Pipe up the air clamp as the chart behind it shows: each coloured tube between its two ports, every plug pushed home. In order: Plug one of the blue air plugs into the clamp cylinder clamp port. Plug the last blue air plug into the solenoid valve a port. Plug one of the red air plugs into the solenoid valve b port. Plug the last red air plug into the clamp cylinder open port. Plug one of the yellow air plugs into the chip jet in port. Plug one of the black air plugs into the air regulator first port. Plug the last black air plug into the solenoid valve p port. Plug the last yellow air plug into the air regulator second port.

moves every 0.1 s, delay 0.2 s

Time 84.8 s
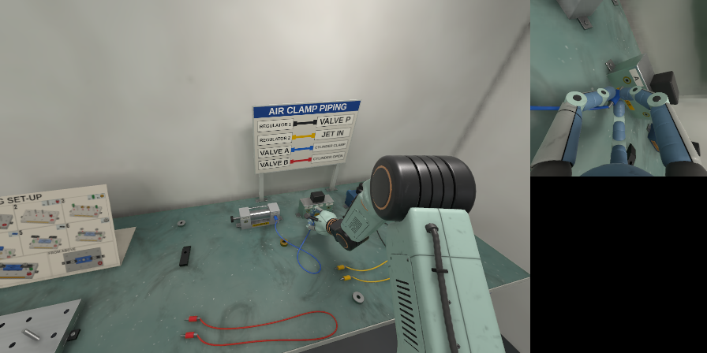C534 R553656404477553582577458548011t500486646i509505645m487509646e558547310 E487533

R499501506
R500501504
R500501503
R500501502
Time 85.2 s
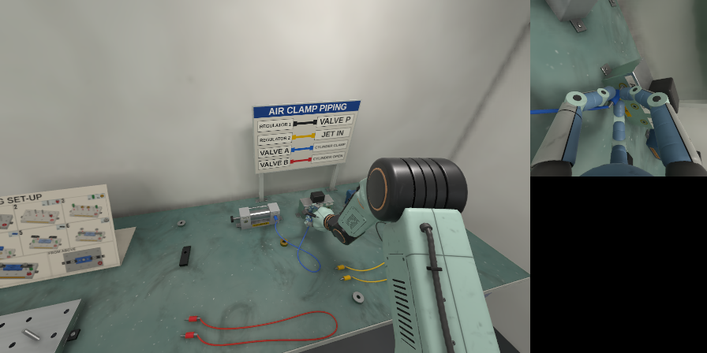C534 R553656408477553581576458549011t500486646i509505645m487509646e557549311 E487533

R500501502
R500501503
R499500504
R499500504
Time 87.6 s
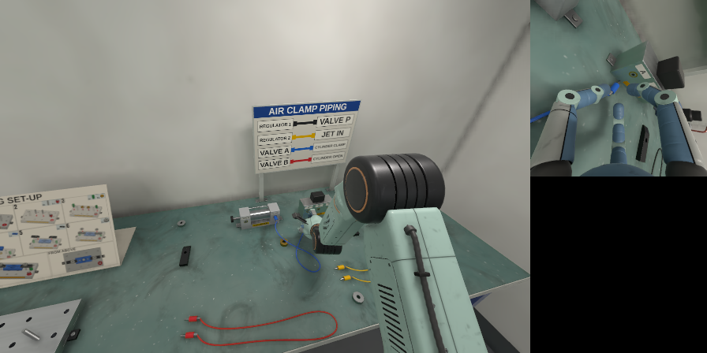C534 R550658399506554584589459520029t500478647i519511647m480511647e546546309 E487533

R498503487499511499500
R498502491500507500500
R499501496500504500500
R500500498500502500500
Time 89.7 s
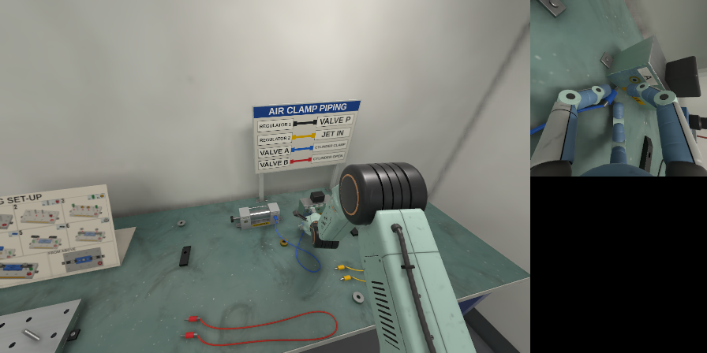C534 R553664408505554584588458522027t500479646i518511647m481511647e548553315 E487533

hold
hold
Rt500504500i495497500m504497500
R500501500
R500500500t500504501i495497500m504497500
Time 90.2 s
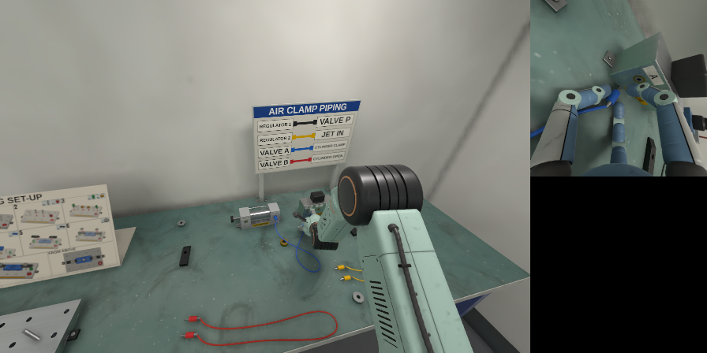C534 R553666408505554584588458522026t500479646i518511647m482511647e547555316 E487533

Rt500504500i496497499m504497499
Rt500501500m502499499
Rt500505498i493496497m507496497
hold
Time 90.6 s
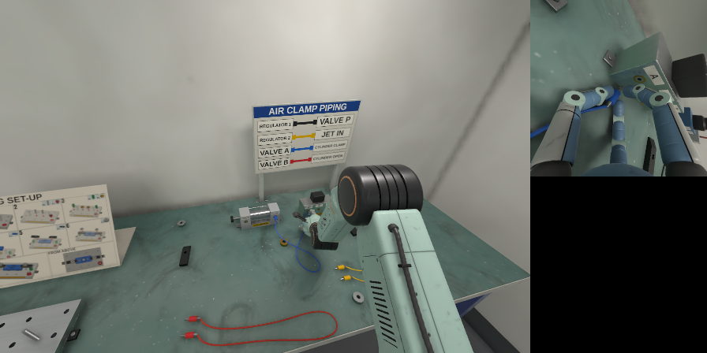C534 R553666408505554584588458522016t500484647i513508647m486508647e547555316 E487533

R500501500t500503498i497498498m504497498
Rt500503499m502496499
R500501500m501496499
R500501500t500503499
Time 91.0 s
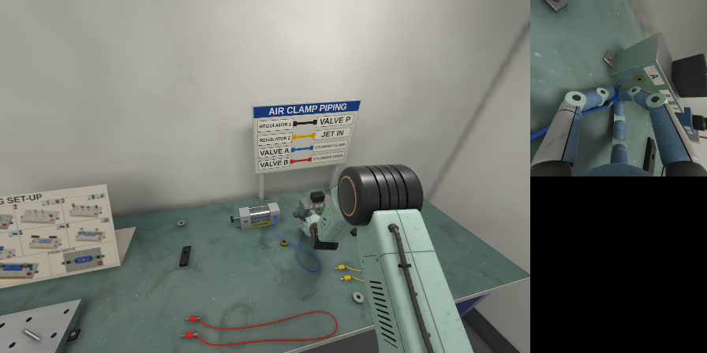C534 R553666408505554584588458522009t500485646i507504644m489508646e547555316 E487533

hold
R500502500
hold
Rt500503498i499500500m503495498
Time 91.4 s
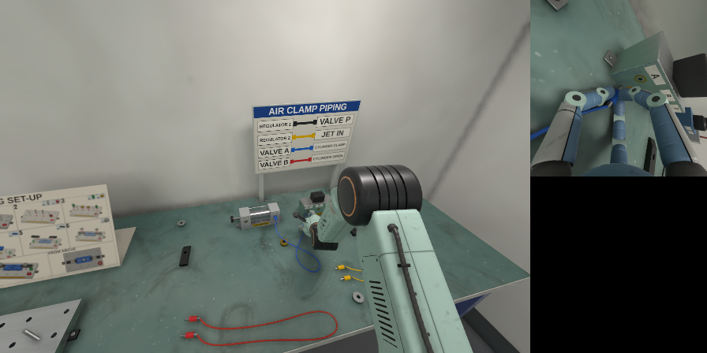C534 R553666408505554584588458522009t500485647i508504644m489508646e547555316 E487533

Rt500504498i498499499m503494497
Rt500505498i497499499m504493497
Ri497498499m504493497
Rt500506498m505493497
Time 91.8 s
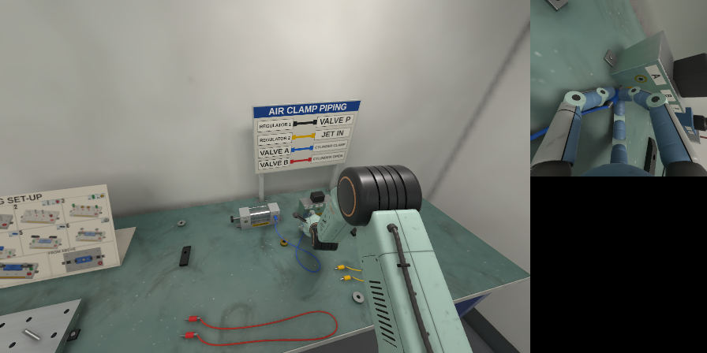C534 R553666408505554584588458522008t500485646i507504644m489508646e547555316 E487533

R500498500i498499499
R500495500
R500492500
R500489500m504492496
R500486500
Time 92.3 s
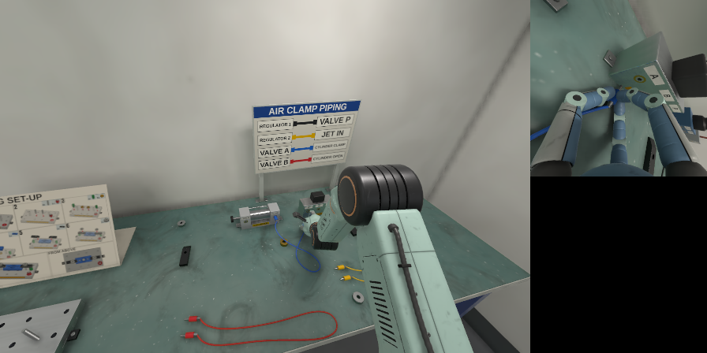C534 R553665408505554584588459522006t500486646i504503643m489508646e547554316 E487533

R500485500
R500486501
R500489500
R500493500
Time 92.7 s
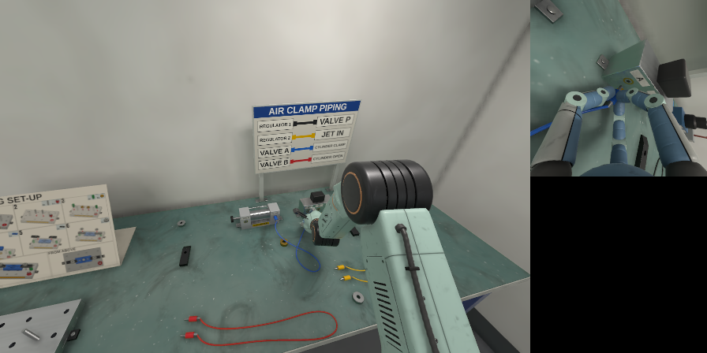C534 R552660408505554584588458522005t500486646i504502642m489507646e547550313 E487533

hold
hold
R501493499501498497500
R501485497502495494500
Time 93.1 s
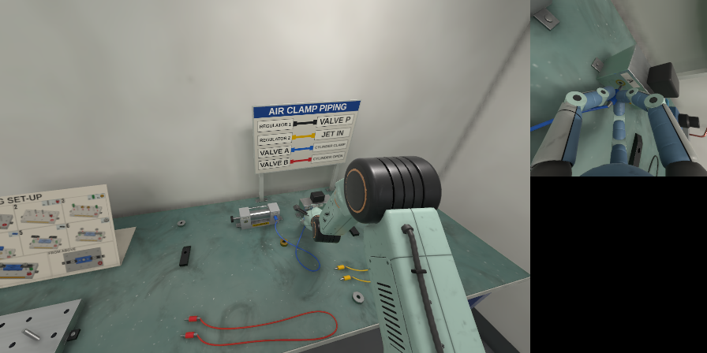C534 R553657408505554584588458522005t500486646i504502642m489507646e548548311 E487533

R501478495503494492500
R502475494504494491500
R501476496504493491500
R499480499504493491500t501506497m504492497
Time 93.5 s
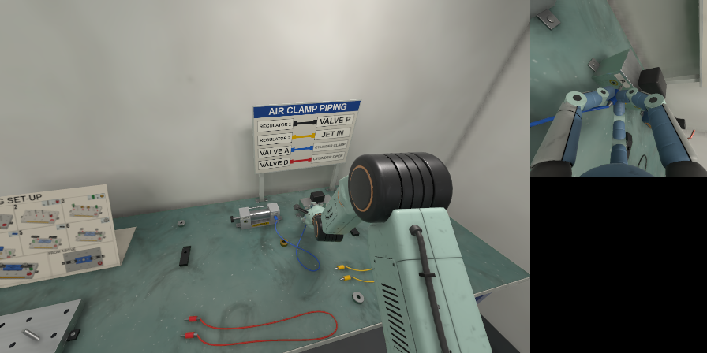C534 R553651407504552585583451525005t500486646i504502642m489507646e548545308 E487533

R494487504504493491500
R489493509504493492500
R486499513504493492500
R485502515505493492500
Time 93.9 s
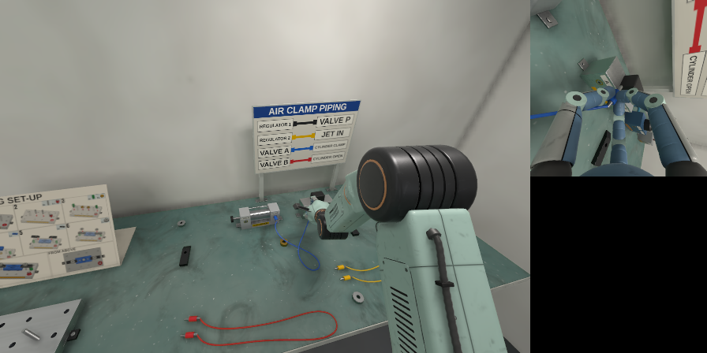C534 R552642407502546589573438530006t500486646i504502642m489507646e548541304 E487533

R485503516505493493500
R486504515504493493500
R492508511503495495500
R499512507502497498500
